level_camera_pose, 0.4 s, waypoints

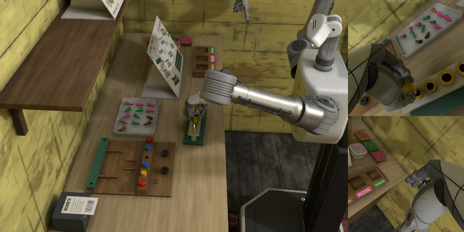R 342 857 1953, 0 100 0, -31 0 95, 104, tips 9 -10 133, 25 112 135, 7 113 135, -11 113 131. L 87 1075 1375, -1 100 -1, 100 1 -8, 14, tips 16 -34 133, 25 -64 135, 7 -64 135, -11 -47 60. Base. Camera 1189, 0 61 79, 100 0 0
R586714738500600500469500595104t500500500i500500500m500500500r500500500 L522769594499600499600501492014t500500500i500500500m500500500r500500500 B500500500

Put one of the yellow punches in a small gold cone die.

L522772594499600498600501492000t499487497i499505498m500507497r500501500
